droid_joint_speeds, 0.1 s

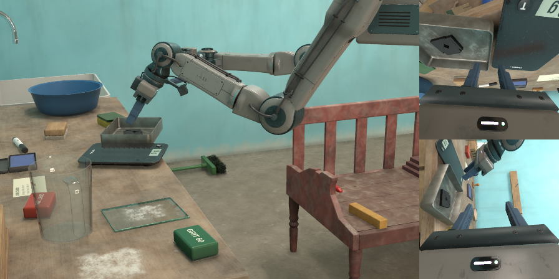R joints 43 -8 47 84 -77 1, 751 66 184, 12 99 0, 0 0 100, 66. L joints 30 4 85 -8 -85 20, 729 310 90, 48 20 -85, -37 93 0, 36. Torso joints 862. Camera -268 1688 524, 46 -84 -29, -88 -47 -3

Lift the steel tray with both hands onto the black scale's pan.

[0.02, 0.00, -0.07, 0.01, 0.01, -0.05, 0.40, 0.09, 0.00, 0.10, 0.00, -0.20, -0.03, 0.67, -0.087]
